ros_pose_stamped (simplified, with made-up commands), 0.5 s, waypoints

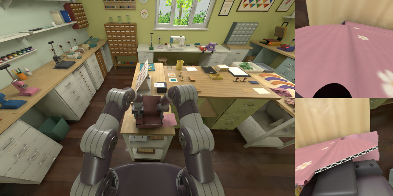R 561 -124 72, 31 -1 -95, -3 -100 0, 0. L 507 81 69, -1 6 -100, 3 -100 -6, 37. Base. Camera 20 2 769, 72 0 -70, 0 -100 0
right_pose: {position: {x: 0.5607, y: -0.1237, z: 0.0723}, orientation: {x: 0.987, y: -0.013, z: 0.158, w: 0.001}}
right_gripper: {position: 0.0000}
left_pose: {position: {x: 0.5072, y: 0.0806, z: 0.0692}, orientation: {x: -0.999, y: -0.016, z: 0.004, w: 0.031}}
left_gripper: {position: 0.0366}
base: {forward: 0.0000, left: 0.0000, turn_left: 0.000}

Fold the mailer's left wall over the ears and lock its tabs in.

right_pose: {position: {x: 0.5635, y: -0.1244, z: 0.0623}, orientation: {x: 0.987, y: -0.014, z: 0.158, w: 0.003}}
left_pose: {position: {x: 0.5097, y: 0.0774, z: 0.0680}, orientation: {x: -1.000, y: -0.012, z: 0.005, w: 0.027}}
left_gripper: {position: 0.0350}
base: {forward: 0.0001, left: 0.0001, turn_left: 0.000}
